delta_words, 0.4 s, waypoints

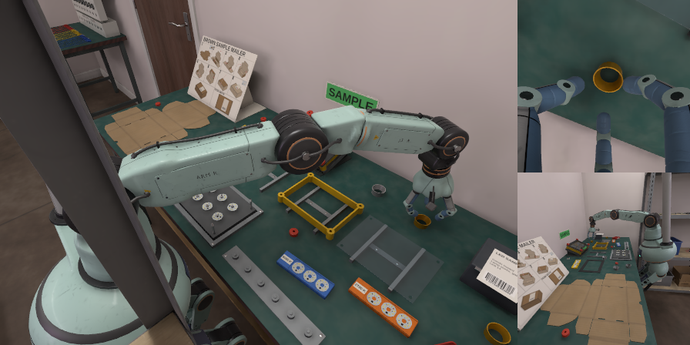R 447 631 555, 20 98 2, -55 10 83, 48, tips 0 -32 146, 28 16 147, -28 16 147. Base. Camera 694, -2 65 76, 100 4 0

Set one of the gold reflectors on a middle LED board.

R down 41 near 1 tipaway 0 open 1t500500501i500500500m500500500 B500500500
